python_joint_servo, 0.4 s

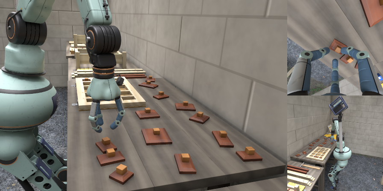R joints 60 33 109 13 35 2, 218 -412 72, 0 1 -100, 30 -95 -1, 34, tips 0 -25 146, 22 13 146, -22 12 146. Torso joints 270. Base. Camera 129 -1072 388, 29 90 -32, 96 -29 4
arm.servo_j([1.043, 0.579, 1.903, 0.226, 0.604, 0.037])
arm.gripper.move(0.034)
arm.move_thumb(0.000, -0.025, 0.146)
arm.move_index(0.022, 0.013, 0.146)
arm.move_middle(-0.022, 0.012, 0.146)
torso.move(0.270)
base.move(0.000, 0.000, 0.000)

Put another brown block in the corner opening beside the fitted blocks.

arm.servo_j([1.052, 0.601, 1.868, 0.216, 0.612, 0.059])
arm.move_index(0.022, 0.013, 0.147)
arm.move_middle(-0.022, 0.013, 0.147)
